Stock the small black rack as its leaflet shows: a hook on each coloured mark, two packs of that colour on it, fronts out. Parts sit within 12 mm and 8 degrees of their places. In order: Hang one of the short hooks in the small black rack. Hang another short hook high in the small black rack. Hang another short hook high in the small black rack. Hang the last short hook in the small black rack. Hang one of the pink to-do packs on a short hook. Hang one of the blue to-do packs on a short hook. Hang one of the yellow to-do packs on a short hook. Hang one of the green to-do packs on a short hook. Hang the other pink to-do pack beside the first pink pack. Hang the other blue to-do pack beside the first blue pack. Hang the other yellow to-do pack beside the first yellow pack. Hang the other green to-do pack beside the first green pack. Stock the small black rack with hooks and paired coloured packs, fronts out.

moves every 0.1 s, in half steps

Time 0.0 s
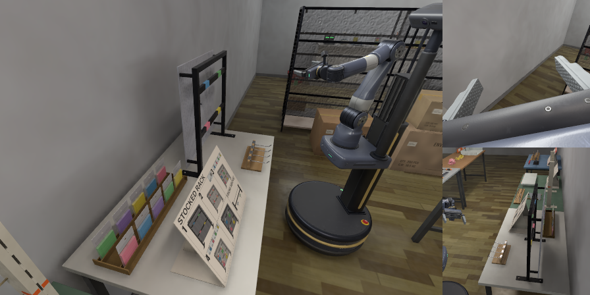C532 R625562572468507595588464532110e719535545

hold
R492514496492504506500
R483534485477508517460
R469556472465512528460
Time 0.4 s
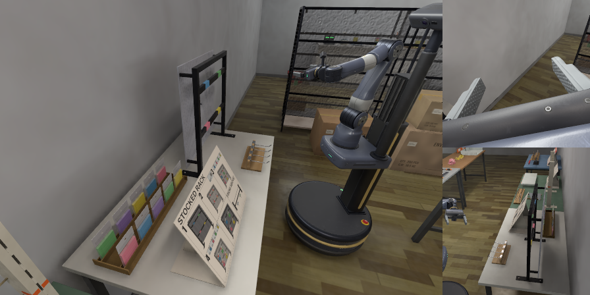C532 R623566570470513595590472532102e716534544

R464572464456518536460
R458580458454520540460
R456580454454522542460
R456582450454524544460
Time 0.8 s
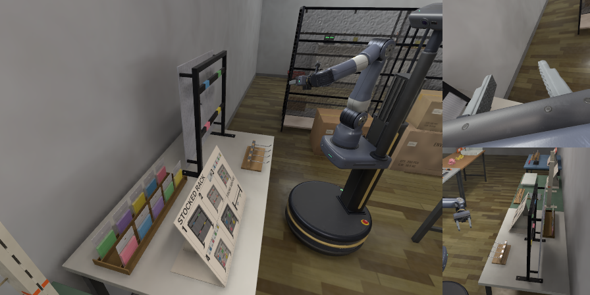C532 R613584560477539589597513519061e701533538

R454582450456524544500
R452582448456524546500
R453580446458526546500
R451580444458528544500
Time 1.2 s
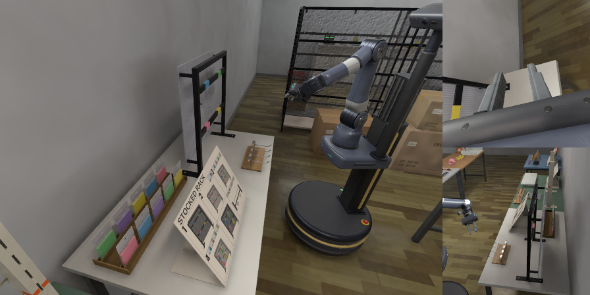C532 R603602547477558578588547491035e689533533

R451580444458528544500
R449580441458528544500
R449576439460528544500
R449576439460528544500
